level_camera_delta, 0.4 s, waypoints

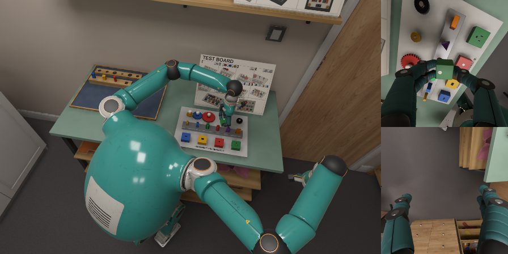R 448 811 300, 0 100 0, 17 0 98, 126, tips 0 -75 146, 12 74 147, -12 74 147. L 221 895 714, -1 100 2, 17 2 -99, 26, tips 0 22 145, 12 -21 146, -12 -21 146. Base. Camera 1824, 4 80 60, 100 -5 0

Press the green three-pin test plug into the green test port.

R500500500500500500500i500500500m500500500 L566523429500535500485t500476490i500520493m500520493 B500500500
